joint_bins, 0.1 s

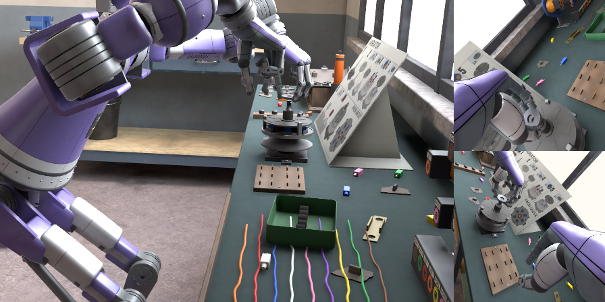R joints 148 77 -82 124 105 -76 11, 432 -223 213, 0 0 -100, 77 64 0, 10, tips 15 29 125, 15 65 125, 7 43 74, -10 40 66. L joints 119 35 -64 118 69 -88 47, 502 28 152, 0 0 -100, -86 50 0, 27, tips 15 -25 124, 24 -67 126, 6 -68 125, -10 -42 56. Torso joints 300. Base. Camera 448 -1292 400, -7 96 -29, 100 7 2

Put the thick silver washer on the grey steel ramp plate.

128 128 128 128 128 128 128 27 128 128 128 128 128 128 128 128 128 128 128 128 127 128 127 129 127 129 129 34 128 128 128 128 128 128 128 128 128 128 128 128 128 128 128 128
